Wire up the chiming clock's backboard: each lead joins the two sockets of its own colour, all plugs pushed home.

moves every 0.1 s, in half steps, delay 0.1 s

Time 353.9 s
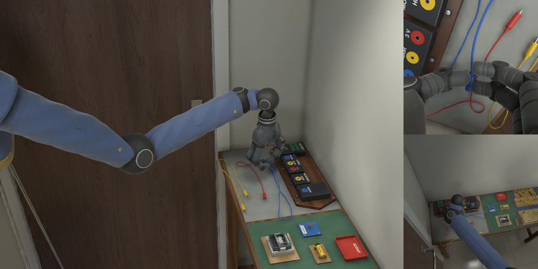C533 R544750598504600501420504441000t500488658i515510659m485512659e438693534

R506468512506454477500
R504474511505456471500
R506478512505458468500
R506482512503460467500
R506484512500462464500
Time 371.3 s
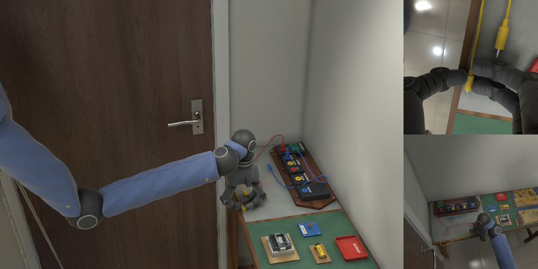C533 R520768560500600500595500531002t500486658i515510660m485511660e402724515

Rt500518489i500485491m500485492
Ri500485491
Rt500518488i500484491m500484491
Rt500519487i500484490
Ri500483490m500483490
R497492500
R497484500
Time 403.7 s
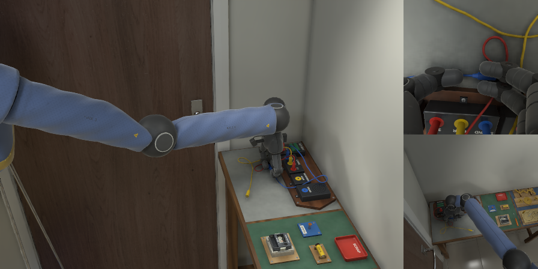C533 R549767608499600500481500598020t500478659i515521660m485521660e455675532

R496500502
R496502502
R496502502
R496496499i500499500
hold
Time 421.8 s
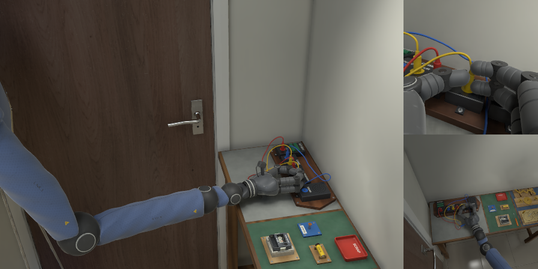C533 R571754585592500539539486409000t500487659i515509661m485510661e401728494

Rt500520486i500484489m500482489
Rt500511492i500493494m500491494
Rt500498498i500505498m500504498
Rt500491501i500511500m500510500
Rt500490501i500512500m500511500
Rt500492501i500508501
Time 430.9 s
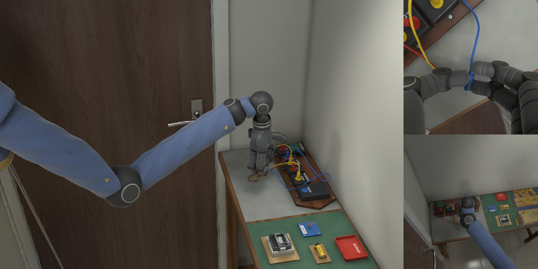C533 R541746584511599505455509411001t500487658i515510660m485510660e427710516

R517478482505464465500
R518482484503466464500
R520486485503466461500
R518488487501468460500
R518488484500470459500
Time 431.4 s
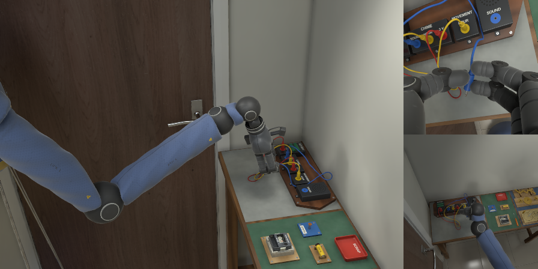C533 R548740580539590517493522403000t500487658i515509660m485510660e410721514

R519490482499472456500e430534495
R521494483496472453500e432532486
R521498483495474452500e438528481
R522500485496478451500e447526470
R522502485496480451500e456524455
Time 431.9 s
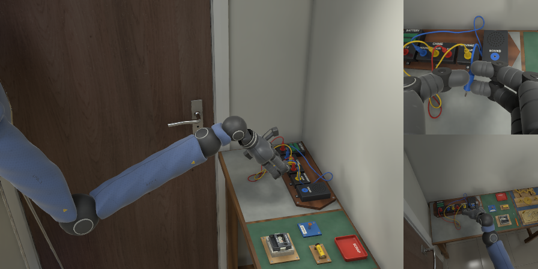C533 R555738575566569528527513405000t500487658i515509660m485510660e393729509

R522502485496482451500e470520445
R522504485496484451500e479516437
R524508486494488449500e487512436
R526512487496490448500
R530514488503494448500
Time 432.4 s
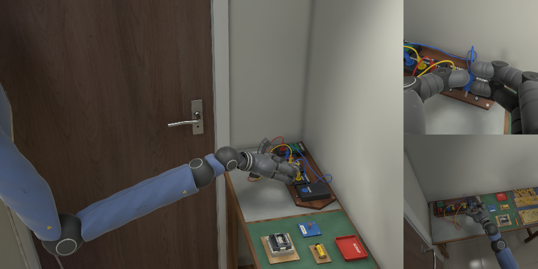C533 R563739571586536536542491410000t500487658i515509660m485510660e388733493

R533520488509496451500
R529522492512498456500
R525524494512500466500
R521520499509500479500
R516514502505500491500
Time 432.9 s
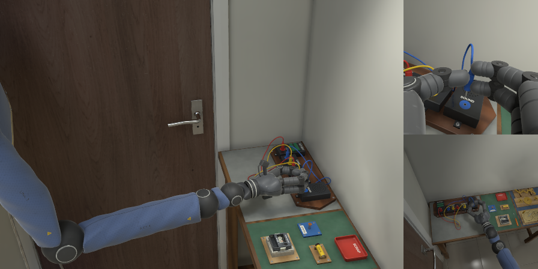C533 R572744568592499540539482410000t500487658i515509660m485510660e392732491

R506508502
hold
hold
hold
hold
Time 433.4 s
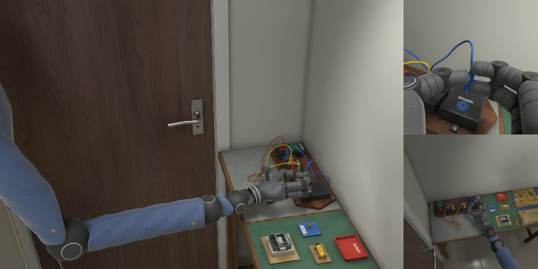C533 R573745569592496540538482409000t500487658i515509660m485510660e394731492

hold
R497500500
R497504500501500498500
R497506500503500500500
R497508500
R496508499503502500500
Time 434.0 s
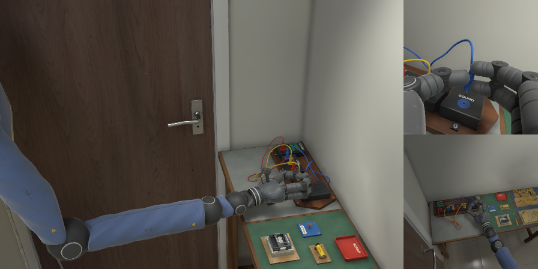C533 R573747568592496540538484409000t500487658i515509660m485510660e394731493

R497508500
R499508502
R499506502
R500506503
R502504504
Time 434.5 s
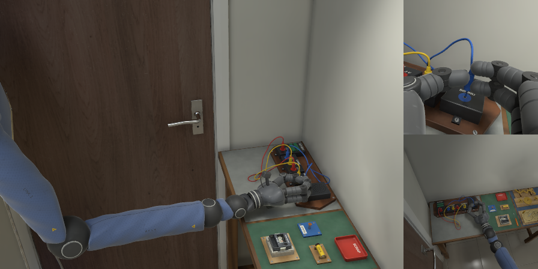C533 R573750568592495539538485409000t500487658i515509660m485510660e394731494

R502504504
R500504503
R499506502
R497508500
R497508500
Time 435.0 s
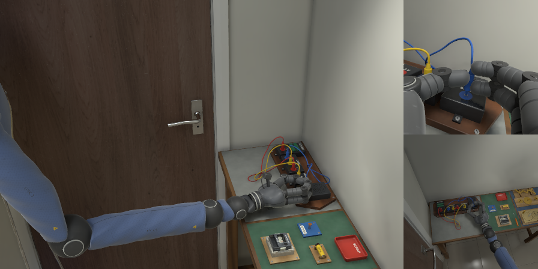C533 R574752569592495539538485409000t500487658i515509660m485510660e395730494

hold
hold
hold
R497502500
R497506500
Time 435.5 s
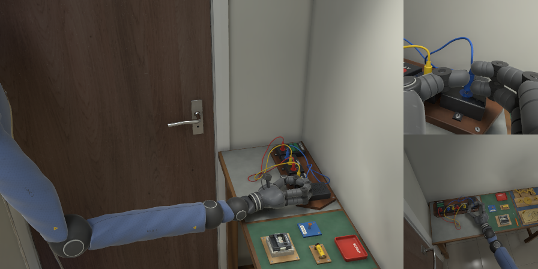C533 R574752569592495539538485409000t500487658i515509660m485510660e395730494

R497510500
R497512500
R497516500
R496520499
R496522499
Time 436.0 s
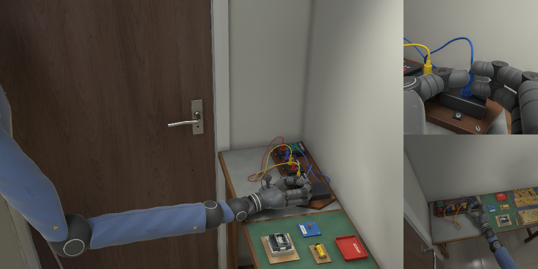C533 R574753569592495539538485409000t500487658i515510660m485510660e396730495

R496524499
R496522499
R496526499
R496530499
R494534498
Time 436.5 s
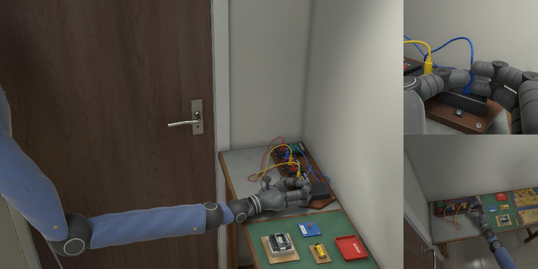C533 R574754569592494539537485409000t500487658i515510660m485510660e396730495

R494538498
R502500501500500500500
R499500502499500502500
hold
hold
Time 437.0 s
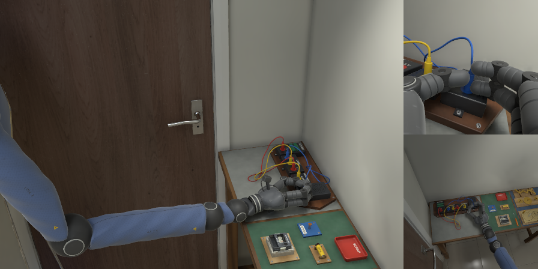C533 R574754569592495539538484409000t500487658i515509660m485510660e395731495

hold
hold
R497496500
hold
hold
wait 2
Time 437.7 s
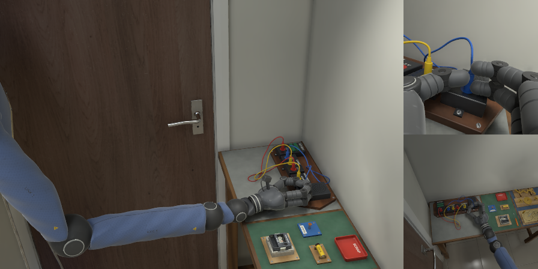C533 R574754569592495539538484409000t500487658i515509660m485510660e395731495

Rt500518488i500485491m500484491
Rt500509493i500494495m500494495
Rt500497499i500506499m500505499
Rt500491500i500511500m500510500
Rt500490501i500512501m500511501
Ri500508501
Rt500498501i500503501m500503501
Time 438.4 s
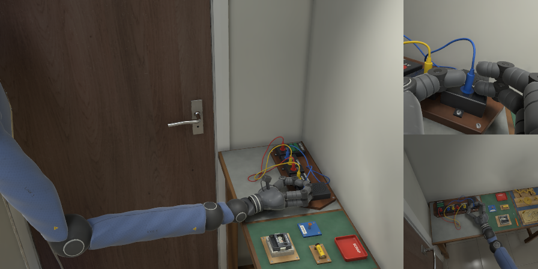C533 R574754568592495539538484409019t500478658i515520660m485520660e395730495

hold
Rt500501500i500499500m500499500
hold
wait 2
R488498498t500492500i500508500m500507500
R478500493499500502500t500485502i500515502m500515502
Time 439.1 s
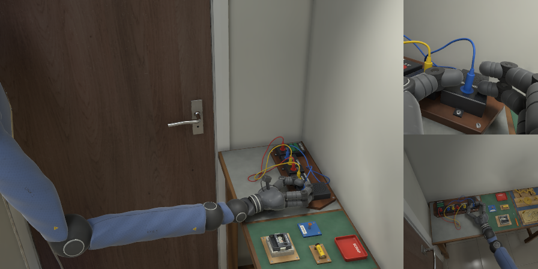C533 R573754568592495539538484409023t500476659i515522660m485522660e394731494

R460498483
R443490478t500492502i500509502
R430470472t500497501
R426446471
R436436475501500498500
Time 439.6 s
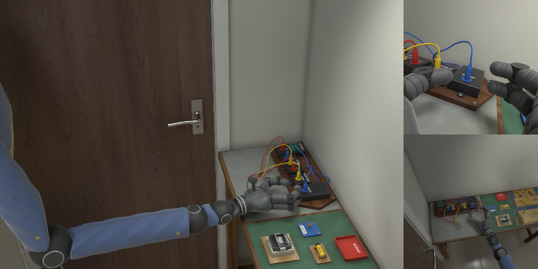C533 R558748562592496539538484409050t500463661i515536663m485535662e377736487

R452436483e458510472
R469448488e476506478
R481462492
R490478497
R494492501
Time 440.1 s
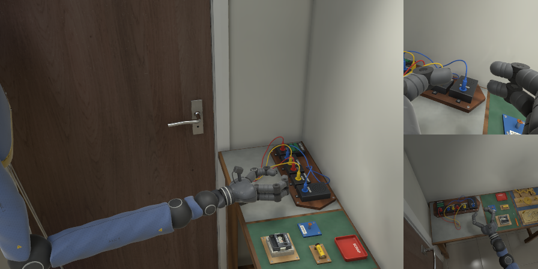C533 R550736558592496539538484409050t500463661i515536663m485535662e369738483

hold
hold
hold
hold
hold
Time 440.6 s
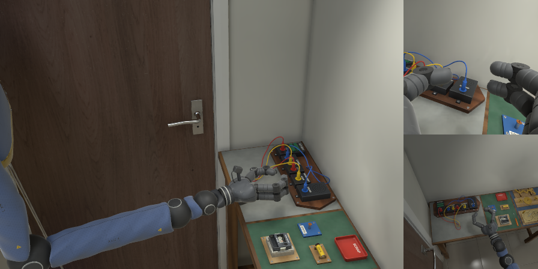C533 R550736558592495539538484409050t500463661i515536663m485535662e369738483

hold
hold
hold
hold
hold
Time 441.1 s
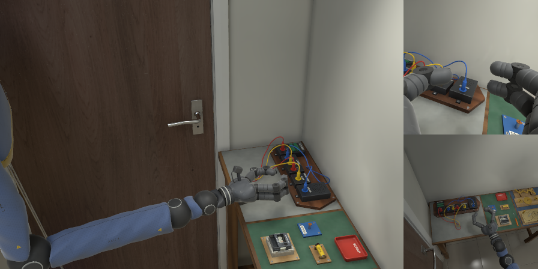C533 R550736558592495539538484409050t500463661i515536663m485535662e369738483

done
